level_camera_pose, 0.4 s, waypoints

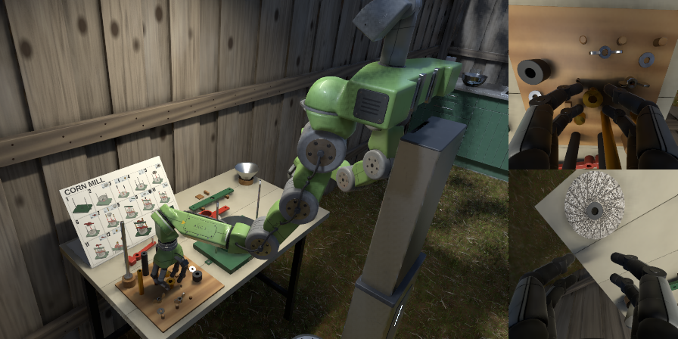R 275 803 1463, -5 99 13, -94 0 -33, 52, tips 19 -34 147, 18 34 147, -18 34 147, -18 -34 147. L -219 900 888, 1 100 0, -65 1 -76, 29, tips 18 23 146, 18 -23 147, -18 -23 147, -18 23 147. Base. Camera 932, 3 46 89, 100 -7 0
R569701616495599513406500467052t500500500i500500500m500500500r500500500 L445725472501600500435501424029t500500500i500500500m500500500r500500500 B500500500

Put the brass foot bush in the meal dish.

Rt499500500 L445725472501600500435500424021t500496500i500505500m500505500r500495500
